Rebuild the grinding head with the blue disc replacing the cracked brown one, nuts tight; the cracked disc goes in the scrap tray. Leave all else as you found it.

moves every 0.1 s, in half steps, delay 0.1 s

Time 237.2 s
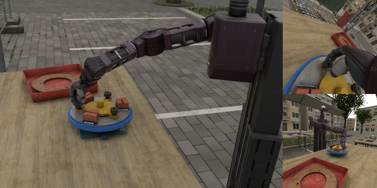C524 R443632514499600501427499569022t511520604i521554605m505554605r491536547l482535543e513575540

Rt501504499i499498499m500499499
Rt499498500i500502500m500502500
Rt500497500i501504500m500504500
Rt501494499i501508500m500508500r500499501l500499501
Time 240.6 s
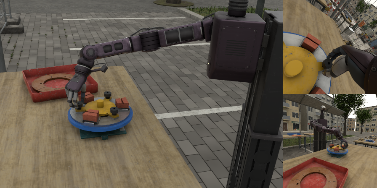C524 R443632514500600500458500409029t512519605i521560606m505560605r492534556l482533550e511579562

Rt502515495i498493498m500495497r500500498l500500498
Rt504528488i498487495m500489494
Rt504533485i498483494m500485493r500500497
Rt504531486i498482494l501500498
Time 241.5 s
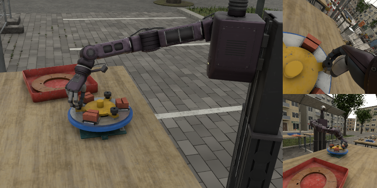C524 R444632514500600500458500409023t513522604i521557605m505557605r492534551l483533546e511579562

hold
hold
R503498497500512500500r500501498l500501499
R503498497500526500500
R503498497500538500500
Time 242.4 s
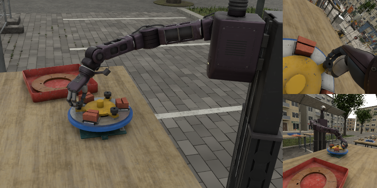C524 R444632513500600500431500428021t506523603i522556605m504557604r492535548l482534544e511577570

R502498496500552500500t514528489i496486495m500486495
R502498496500550500500t517531486i497485494m499484493r499501500
R502496496500548500500t519532485i497484493m499483492
R501496498500538500500t521532485
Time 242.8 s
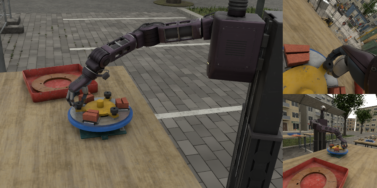C524 R444632513500600500410500456019t501524602i521554605m506557605r492536547l482535543e511575571

R501496498500526500500t523532485i496485494
R503498499500496500500t525533484m497483492
hold
hold
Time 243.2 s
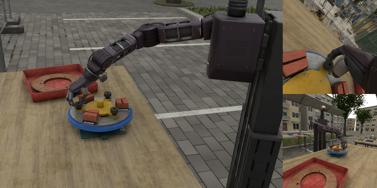C524 R444632513499600500405499469018t499525602i521553604m507557604r491536547l482535543e511575570

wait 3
Rt525533484i496484494
hold
hold
Ri496483493
hold
Rt518526491i497487495m500487495
Rt508509499i499495499m500495499
Rt500499500i500501500m500501500
Rt501497500i500504500m499503500
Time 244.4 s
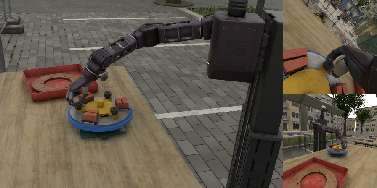C524 R444632513500600499406499466019t499524602i521553604m505557605r491536547l482535543e511575570

Rt501495500i500506500m499505500
R503498499t508485501i499514500m500513500r500498502l500499503
Rt512486502i499513500m501511500r500498503
Rt510492502i499507500m501504500r500498506l501498505
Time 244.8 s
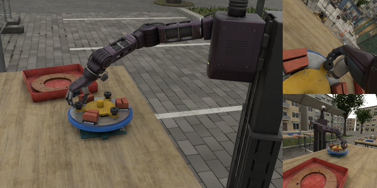C524 R444632513500600500406500467032t501518602i521561605m504564605r491536548l482535543e511575570

R501496498t506499501l500500503
R503484499t503502500l500500503
R504470500500498500500r500500502
R516462514500484500500t501501500
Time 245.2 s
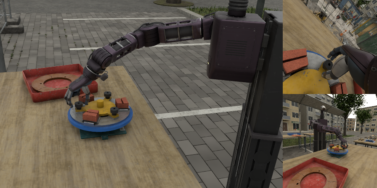C524 R444631513500600500406500467045t511510604i521568605m505568605r491534553l481534548e511574570

R530462529502468501500r500500502l501500501
R547474546500450500500
R555490556500438500500
R560498561501434498500l500499501
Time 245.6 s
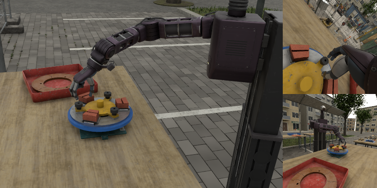C524 R449624519499600500415500448044t512511604i521568605m505568605r491534555l482534549e513571582

R560498561501432498500e533500572
R561498559501432498500t501500500
R559502558501436498500
R551518548501446498500
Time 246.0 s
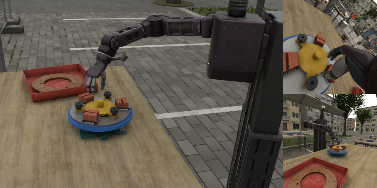C524 R461623532499600501448500414044t512511604i520568605m505568605r491534556l482533550e520571598

R537534535501460498500
R518538517501478498500
R507532503
R502518496
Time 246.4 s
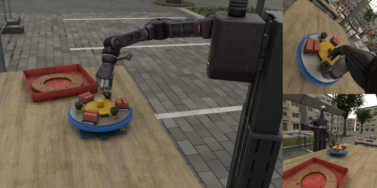C524 R469629540500600501476501403044t513511604i520568605m505568605r491534556l482533550e524576603

R501506498500500500500
hold
R503498499
Rt500506500i499494500m500494500
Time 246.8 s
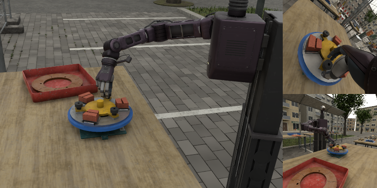C524 R469632540500600501476501403044t513511604i520568605m505568605r491534556l482533550e524578602

R501500498t500512500i499488500m500488500
R500502500498498499500m500488500
Rt500510500i500489500m500489500
Rt500503499i500499500m500498499
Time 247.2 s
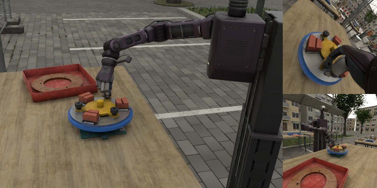C524 R469632540500600500477500403027t513519604i520559605m505559605r491534556l482533550e524578602

Rt501517495i499493498m500492496r500500498l501501498
Rt503530488i498487495m500486493
Rt504533485i498484494m499483492r500500497
Rt504533485i498482494m499481492l501500498
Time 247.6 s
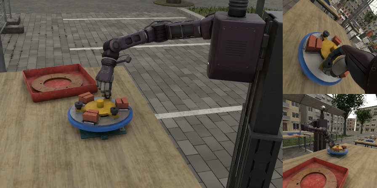C524 R469632540500600500477500403024t513521604i520558605m505558605r491534554l482533549e524578602

Rr500500498
Ri497481494r500500498l500500498
R502500496r500500498l500500498
hold
Rt504533485r500500498l500500498
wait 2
Rm501483493r500501498l500501499
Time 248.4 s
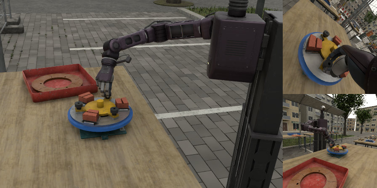C524 R469632540501600500477500403023t513522604i519558605m504557605r492533550l482534544e524578602

R502500496500506500500
R502500496500520500500
R503500497500536500500
R504500495502552501500e511478523
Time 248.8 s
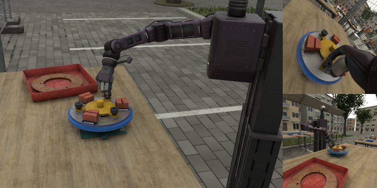C524 R469632540501600500468500405023t511522604i520557605m506557605r492534548l482534544e525578603

R504500495502562501500
R502500496500564500500
R499502497500566500500t514533485i498485494m497481491r500501499l500501499
R499500497500566500500
